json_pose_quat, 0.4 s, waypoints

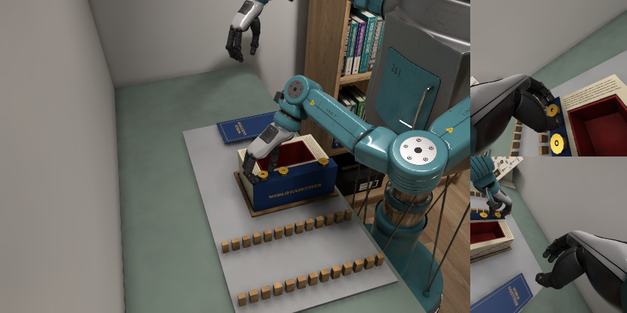R 479 -241 312, 0 0 -100, 91 41 0, 35, tips 15 22 124, 24 72 126, 6 72 125. L 535 53 130, 0 -1 -100, -95 -31 1, 35, tips 15 -22 124, 24 -71 125, 7 -72 125. Base. Camera 756 698 748, -18 -75 -64, -96 28 -5
{"right": {"position": [0.479, -0.241, 0.312], "rotation": [0.000, -0.543, -0.840, -0.001], "gripper": 0.035, "thumb": [0.015, 0.022, 0.124], "index": [0.024, 0.072, 0.126], "middle": [0.006, 0.072, 0.125]}, "left": {"position": [0.535, 0.053, 0.130], "rotation": [0.006, 0.808, -0.589, 0.003], "gripper": 0.035, "thumb": [0.015, -0.022, 0.124], "index": [0.024, -0.071, 0.125], "middle": [0.007, -0.072, 0.125]}, "base": [0.000, 0.000, 0.000]}

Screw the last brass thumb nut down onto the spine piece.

{"right": {"thumb": [0.014, 0.022, 0.124]}, "left": {"position": [0.534, 0.053, 0.129], "rotation": [-0.001, 0.884, -0.468, -0.001], "gripper": 0.014, "thumb": [0.015, -0.033, 0.124], "index": [0.024, -0.061, 0.125], "middle": [0.007, -0.060, 0.125]}}
